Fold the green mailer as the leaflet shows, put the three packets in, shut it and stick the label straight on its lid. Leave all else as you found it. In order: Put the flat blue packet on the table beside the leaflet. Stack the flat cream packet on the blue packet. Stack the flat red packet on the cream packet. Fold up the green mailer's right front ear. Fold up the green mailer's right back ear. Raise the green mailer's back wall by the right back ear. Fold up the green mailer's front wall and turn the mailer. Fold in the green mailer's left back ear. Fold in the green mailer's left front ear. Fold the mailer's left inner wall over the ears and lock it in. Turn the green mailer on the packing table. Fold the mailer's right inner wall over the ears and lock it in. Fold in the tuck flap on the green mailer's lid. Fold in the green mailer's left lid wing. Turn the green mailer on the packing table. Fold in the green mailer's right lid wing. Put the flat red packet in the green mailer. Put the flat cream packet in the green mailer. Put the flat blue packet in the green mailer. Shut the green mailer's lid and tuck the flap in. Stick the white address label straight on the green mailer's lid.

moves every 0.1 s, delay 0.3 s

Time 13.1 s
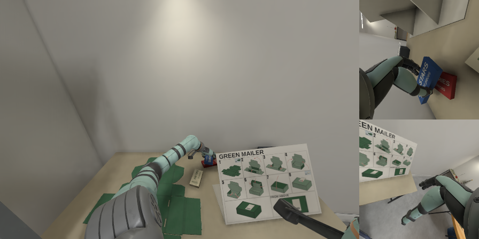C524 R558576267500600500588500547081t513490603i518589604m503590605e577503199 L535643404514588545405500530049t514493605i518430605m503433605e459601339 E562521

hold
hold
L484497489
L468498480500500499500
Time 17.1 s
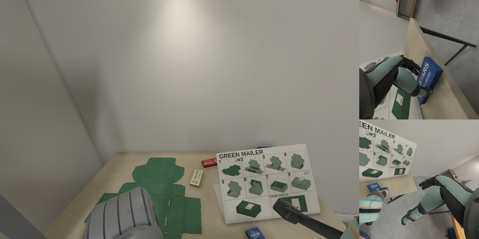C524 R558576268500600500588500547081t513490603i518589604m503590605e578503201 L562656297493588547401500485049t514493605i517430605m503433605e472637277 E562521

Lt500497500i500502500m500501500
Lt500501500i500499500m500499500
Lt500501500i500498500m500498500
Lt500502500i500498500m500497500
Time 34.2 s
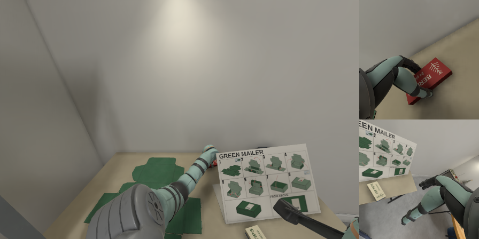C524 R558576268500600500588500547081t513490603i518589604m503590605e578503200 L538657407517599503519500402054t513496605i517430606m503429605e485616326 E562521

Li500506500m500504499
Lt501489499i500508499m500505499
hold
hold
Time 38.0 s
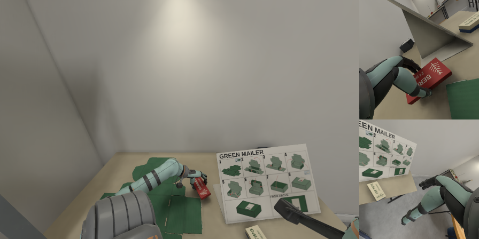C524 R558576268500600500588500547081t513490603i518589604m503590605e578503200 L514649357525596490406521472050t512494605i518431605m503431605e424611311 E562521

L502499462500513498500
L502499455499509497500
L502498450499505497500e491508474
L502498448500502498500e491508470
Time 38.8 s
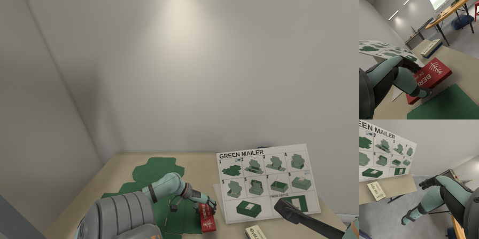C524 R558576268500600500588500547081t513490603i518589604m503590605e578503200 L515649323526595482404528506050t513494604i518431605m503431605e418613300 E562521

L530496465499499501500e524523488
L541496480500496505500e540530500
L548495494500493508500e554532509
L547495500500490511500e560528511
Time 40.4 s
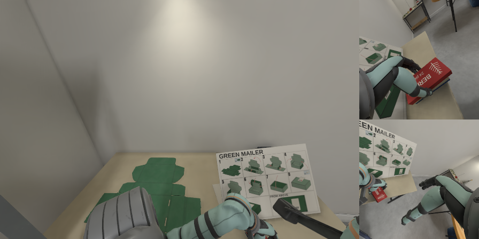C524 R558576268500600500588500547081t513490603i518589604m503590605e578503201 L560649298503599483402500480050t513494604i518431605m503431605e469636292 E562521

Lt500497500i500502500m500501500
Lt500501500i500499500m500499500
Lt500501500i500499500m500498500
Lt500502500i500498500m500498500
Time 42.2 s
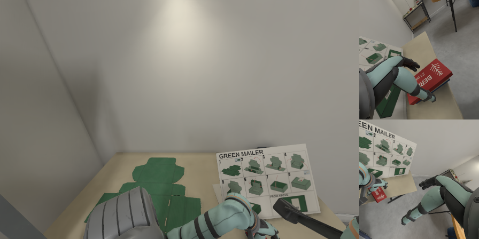C524 R558576268500600500588500547081t513490603i518589604m503590605e578503201 L560647298503599484402500480076t513506604i518417605m503417605e469636292 E562521

L498471500509498502500
hold
hold
hold
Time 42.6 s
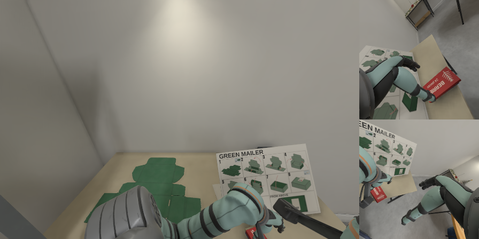C524 R558576268500600500588500547081t513490603i518589604m503590605e578503201 L559628299501600499403501477076t513505604i518417605m503417605e480634298 E562521

L500498499
L500498499
B500500502
B499499506
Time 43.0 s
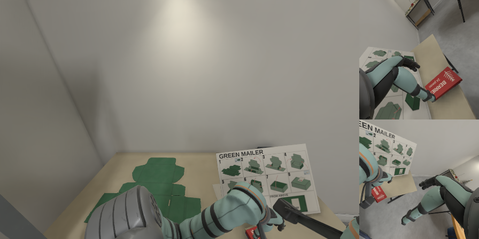C524 R558576268500600500588500547081t513490603i518589604m503590605e578503201 L559628299500600500403500477076t513505604i518417605m503417605e482633297 E562521

B498497513
B498496521
B497495528
B496494535
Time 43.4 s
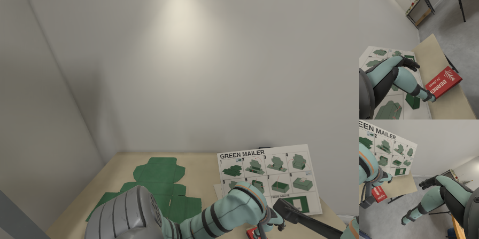C524 R558576268500600500588500547081t513490603i518589604m503590605e577503200 L559627299500600500403500477076t513505604i518417605m503417605e483633297 E562521

B496493541
B495492547
B495490553
B494489558
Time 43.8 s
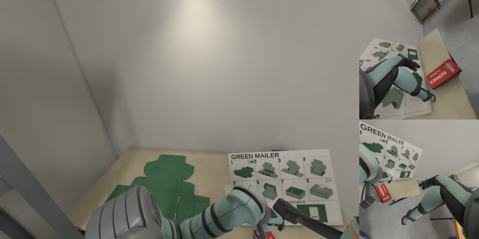C524 R558576268500600500588500547081t513490603i518589604m503590605e577503200 L559627299500600500403500477076t513505604i518417605m503417605e484633298 E562521

B494489562
B493488567
B493487571
B493487574
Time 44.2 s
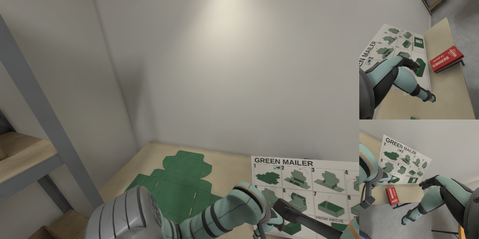C524 R558576268500600500588500547081t513490603i518589604m503590605e577503199 L559627299500600500403500477076t513505604i518417605m503417605e485633298 E562521

B493486577
B492485579
B492485581
B492485582
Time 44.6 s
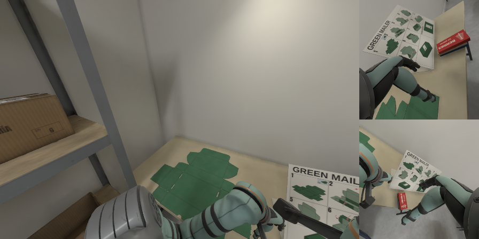C524 R558576268500600500588500547081t513490603i518589604m503590605e577503199 L559627299500600500403500477076t513505604i518417605m503417605e485633298 E562521

B492485582
B492486581
B493486580
B493486578
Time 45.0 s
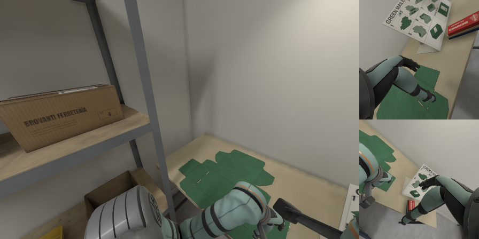C524 R558576268500600500588500547081t513490603i518589604m503590605e577503199 L559627299500600500403500477076t513505604i518417605m503417605e485633299 E562521

B492486576
B492487573
B493487569
B494488565
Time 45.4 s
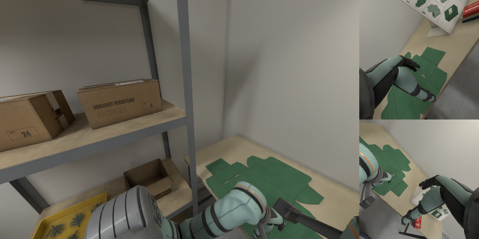C524 R558576268500600500588500547081t513490603i518589604m503590605e577503199 L559627299500600500403500477076t513505604i518417605m503417605e485633298 E562521

B494489561
B494490557
B495491551
B496492545
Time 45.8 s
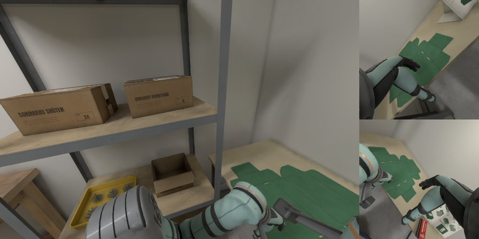C524 R558576268500600500588500547081t513490603i518589604m503590605e578503200 L559627299500600500403500477076t513505604i518417605m503417605e485633299 E562521

B496493538
B496494532
B497495525
B498497518
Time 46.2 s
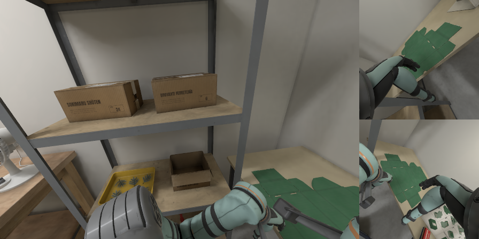C524 R558576268500600500588500547081t513490603i518589604m503590605e578503200 L559627299500600500403500477076t513505604i518417605m503417605e484633298 E562521

B499498511
B500499505
hold
hold
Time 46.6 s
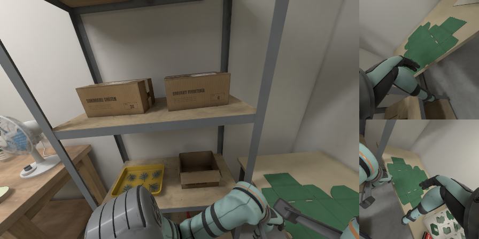C524 R558576268500600500588500547081t513490603i518589604m503590605e578503201 L559627299500600500403500477076t513505604i518417605m503417605e483633298 E562521

hold
hold
E493502
E472508
E441517
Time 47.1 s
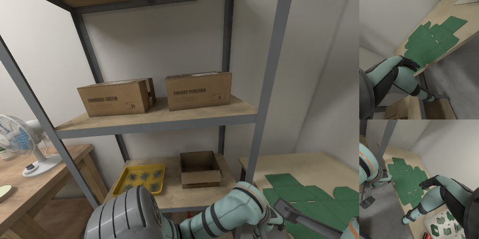C524 R558576268500600500588500547081t513490603i518589604m503590605e578503201 L559627299500600500403500477076t513505604i518417605m503417605e483633297 E562521

E408526
E381533
E363538
E358540
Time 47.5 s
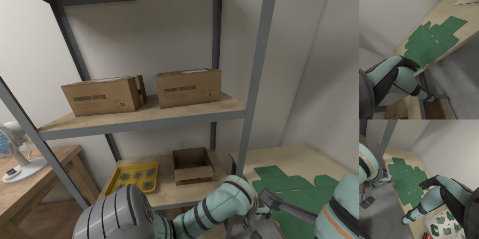C526 R553575274500600500583500556081t513490603i518589604m503590605e580502209 L551626305500600500406500467076t513505604i518417605m503417605e475632295 E556523

E365538
E384532
E413524
E449514
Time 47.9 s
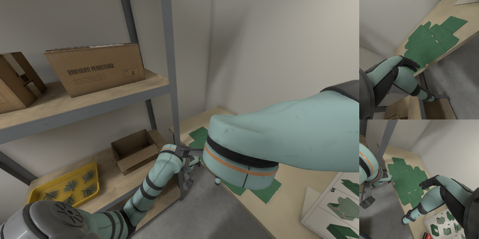C537 R518570296500600500540500592081t513490603i518589604m503590605e575497256 L500622321500600500438500422076t513505604i518417605m503417605e441627273 E523532

hold
hold
hold
hold
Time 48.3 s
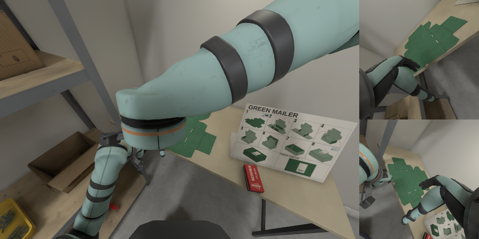C545 R487567299500600500498500600081t513490603i518589604m503590605e556494286 L460619314500600500476500403076t513505604i518417605m503417605e426624246 E499538

hold
hold
R519501511t500502501i500498501m500497500
R537504523t500508501i500492501m500492500
R544504526t500511501i500489501m500488500
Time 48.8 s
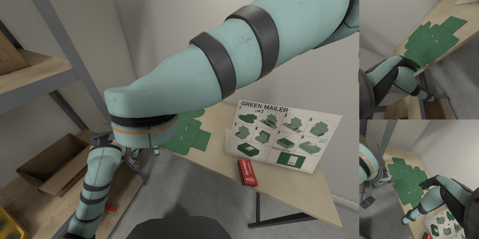C545 R485567299500600500495500600081t513490603i518589604m503590605e554494287 L457618313500600500479500402076t513505604i518417605m503417605e426624244 E497539

R544504526t500507500i500489500m500489500
R543504526t500505500i500496500m500495500
R539504524t500501500
R523502514t500509501i500496501m500497500
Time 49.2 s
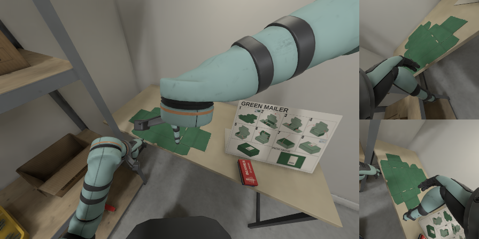C545 R500569309499600500495500600070t513498605i518580606m503581605e568496288 L457618313500600500479500402076t513505604i518417605m503417605e426624244 E497539

Rt500503500i500498500m500498500
Rt500507500i500497500m500498500
R499498499t500498499i500501499
R500499499t500498500
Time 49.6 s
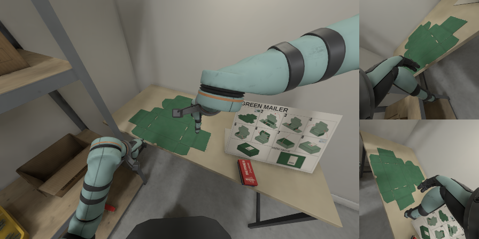C545 R513571317499600500495500600060t513503605i518576606m503576605e584501286 L457618313500600500479500402076t513505604i518417605m503417605e425624244 E497539

R498500498499501502500
R493502496496503506500
R486505493491505512500e502509506
R479508489486508519500e503513508
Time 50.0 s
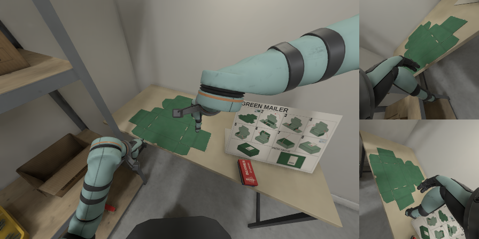C545 R513571317499600500496500600059t513504604i518575605m503575605e585501286 L457618313500600500479500402076t513505604i518417605m503417605e426624244 E497539

R472507486481512525500e505519511
R466504485475517531500e506524513
R461498485469522536500e506530514
R458489488462527539500e509534514
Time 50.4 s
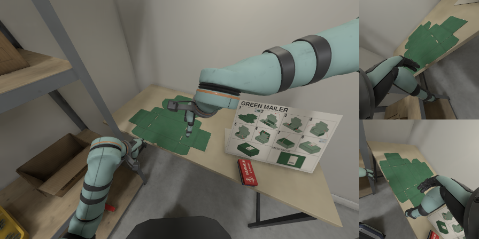C545 R505574313476596484504517598060t513503605i518576605m503575605e585504289 L457618313500600500479500402076t513505604i518417605m503417605e426624244 E497539

R459479495454532542500e512537512
R464468506447536545500e513541510
R474459521440539546500e514547508
R488455538434540547500e517549504
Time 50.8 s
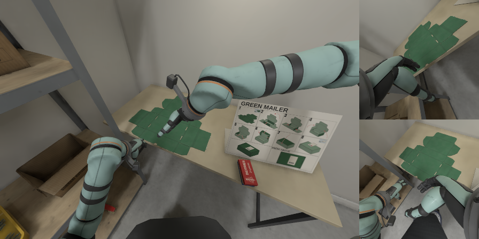C545 R485570307423552464513569572060t513503605i518576605m503575605e588516295 L457618313500600500479500402076t513505604i518417605m503417605e426624244 E497539

R506459555430539549500
R526468570427538551500
R546483580426536554500
R563501583430535556500e516552488
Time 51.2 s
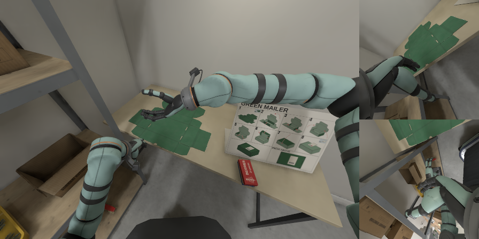C545 R475550321406470513468594488060t513503605i518576605m503575605e593535298 L457618313500600500479500402076t513505604i518417605m503417605e426624243 E497539

R577519583433535559500e512549486
R578535580441535560500
R571553574449536556500
R562573560453536549500e473557494
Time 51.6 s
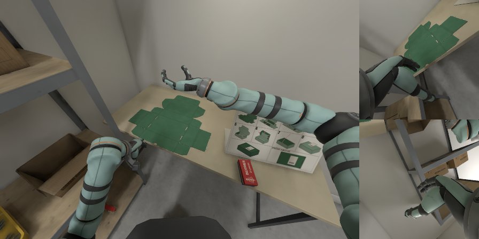C545 R500546360466476591406499465060t513503605i518576605m503575605e600556294 L457618313500600500479500402076t513505604i518417605m503417605e426624243 E497539

R554589539455533542500e471554491
R545595518459530536500e473547488
R535592501463526530500e476538487
R525580490468521524500e479530488
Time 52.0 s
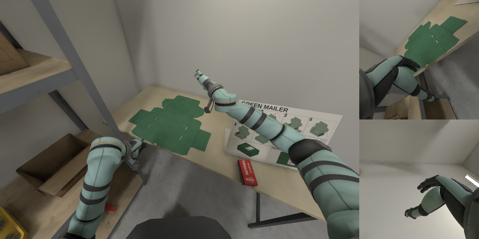C545 R531576389510546588441431542060t513503605i518576605m503575605e595579291 L457618313500600500479500402076t513505604i518417605m503417605e425624243 E497539

R515564486475516518500
R507544487483511512500
R503522492491506506500
R501506497
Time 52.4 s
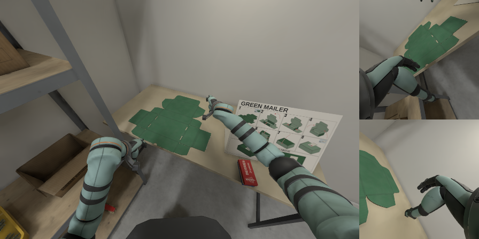C545 R545616388505587548492452587060t513503605i518576605m503575605e586596285 L457618313500600500479500402076t513505604i518417605m503417605e425624243 E497539

hold
hold
hold
hold
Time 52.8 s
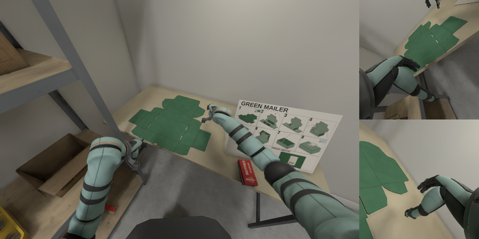C545 R547625386501593538502462593060t513503605i518576605m503575605e583600283 L457618313500600500479500402076t513505604i518417605m503417605e426624243 E497539

R500497499
R499496498
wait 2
R500500499
R500513499
R500526498
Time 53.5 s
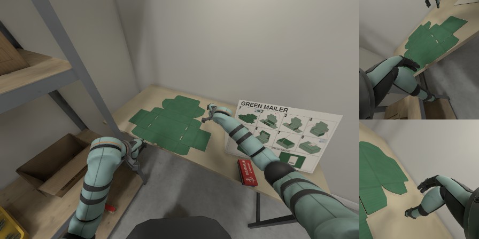C545 R546625385501593538502462593060t513503605i518576605m503575605e583600283 L457618313500600500479500402076t513505604i518417605m503417605e426624243 E497539

R500532498
R500531499
R500525499
R499518498
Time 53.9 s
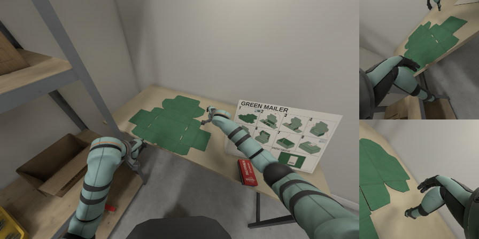C545 R547631385501593538502462593060t513503605i518576605m503575605e582602282 L457618313500600500479500402076t513505604i518417605m503417605e426624243 E497539

R500513498
R499510496
R493505483500503500500
R487501471500506500500
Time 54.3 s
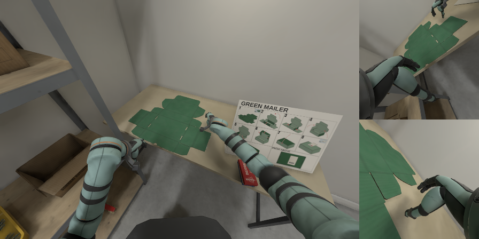C545 R547643385501593538502462593060t513503605i518576605m503575605e579605281 L457618313500600500479500402076t513505604i518417605m503417605e426624243 E497539

R488500471500507500500e494517481
R490500477500507500500t500496499
R491500480500507500500
R491499480500507500500t501495499
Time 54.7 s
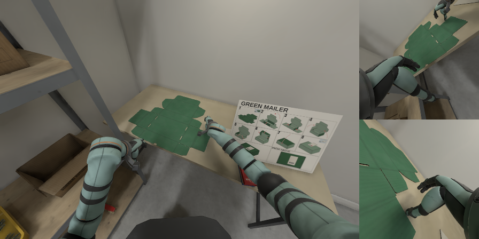C545 R544646379503593537506462592057t512506605i518576605m503575605e577610275 L457618313500600500479500402076t513505604i518417605m503417605e426624243 E497539

R490499480500507500500t501494500
R491498483500507500500
R496492491t501494500
R501485499501500500500t500502500i500496500m500497500
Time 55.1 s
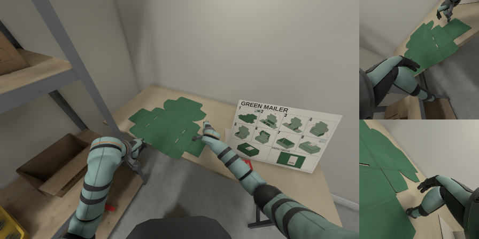C545 R540646369506593537516463591058t512505604i518576605m503575605e573616268 L457618313500600500479500402076t513505604i518417605m503417605e426624244 E497539

R501477500503494501500t500511500i500490500m500492500
R497473495505487502500t500513500i500487500m500488500
R490481485506484502500t500512500i500494500m500493500e527498492
R483491477507484502500t500504500i500495500m500495500e525500487
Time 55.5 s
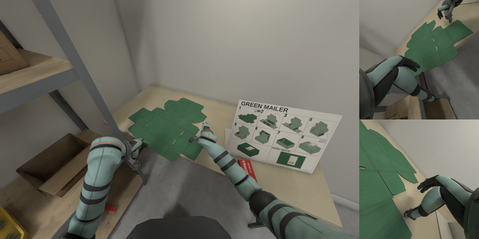C545 R538643366508593537521462590062t513501604i518575605m503575605e570618266 L457618313500600500479500402076t513505604i518417605m503417605e426624244 E497539

R479498474507484503500t500503500m500497500
R478500474506483503500m500498500
R478501475506483503500t501512498i500492499m500495499
R479501475507483503500t500501500i500499500m500499500
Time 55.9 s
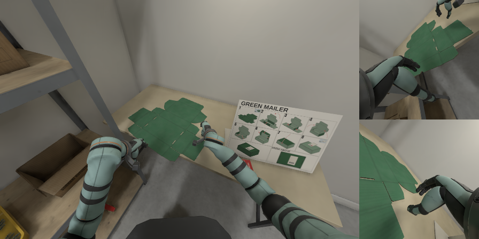C545 R533635360497589545502455589039t513514604i518565605m504565605e580617262 L457618313500600500479500402076t513505604i518417605m503417605e425624244 E497539

R479501474507484502500t500509498i500494499m500497499
R479500475506484502500t499496501i500504501m500502501
R479500475506483503500m500502500
R479501475507483503500
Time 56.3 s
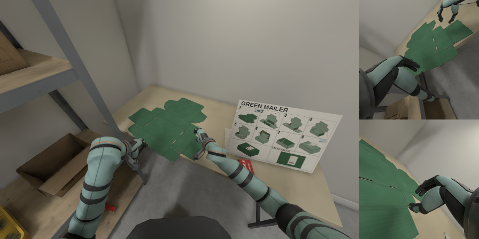C545 R523636349481584551482446582027t513520604i518559605m504561605e588618255 L457618313500600500479500402076t513505604i518417605m503417605e426624244 E497539

R479501475506483503500
R479500476506483503500
R479500476507484503500
R479501476507484502500
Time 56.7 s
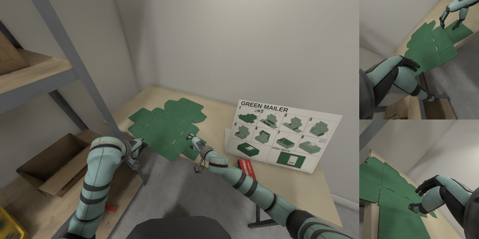C545 R513636339465578553465437570033t513517605i518562606m504563605e592617251 L457618313500600500479500402076t513505604i518417605m503417605e426624244 E497539

R479500476506483502500
R480500477505484502500
R488500486503490502500
hold
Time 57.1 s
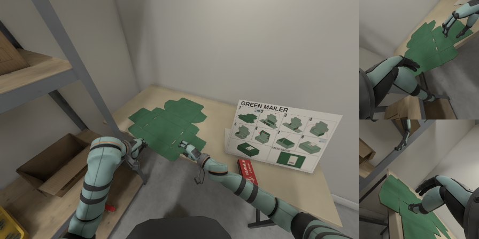C545 R503637328450571550452429552034t512516605i518563606m504563605e594616250 L457618313500600500479500402076t513505604i518417605m503417605e426624244 E497539

hold
hold
hold
hold
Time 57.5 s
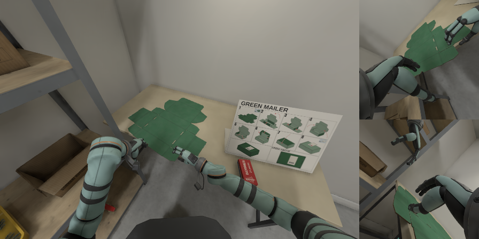C545 R497637322441567545447426541034t512516605i518563606m504563605e594616251 L457618313500600500479500402076t513505604i518417605m503417605e426624244 E497539

hold
R500499500
hold
R500499499
hold
R500501499 L500499502t500496500i500503500m500503500
R500511499501499500500 L503504519500501500500t500494500i500506500m500505500
R501522500501498500500 L506509537500503500500
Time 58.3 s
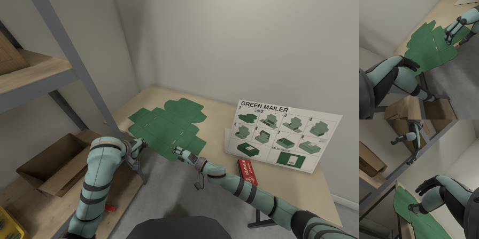C545 R497637322441567545447426541034t512516605i518563606m504563605e594616251 L457618313500600500479500402076t513505604i518417605m503417605e426624244 E497539

R499526502500498500500 L507512544500506500500t500495500i500505500m500505500
R495524505 L506512545501507500500t500495500m500502500
R488515510 L506512545501507499500t500486501i500509501m500505500
R483504513t500504500i500496500m500498500 L507513544501508499500t500499500i500501500m500501500
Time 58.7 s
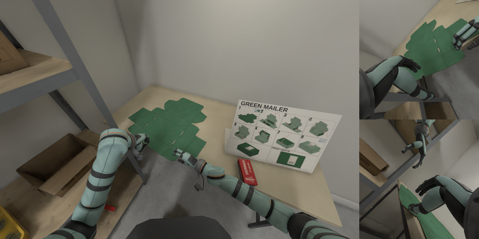C545 R497644322440567544446425540034t512516605i518563606m504563605e592618250 L459621324500600499476499403066t513500604i518422605m503421605e425622250 E497539

R488497509501500501500t500506500i500494500m500495500 L506514544502508500500i500499500m500501500
R496493503502500503500i500494500 L506516543502508500500
R501490499503500503500t500506500i500494500m500495500 L507517542501508499500
R503489497503500503500t500505500i500494500m500495500 L507517543501508499500
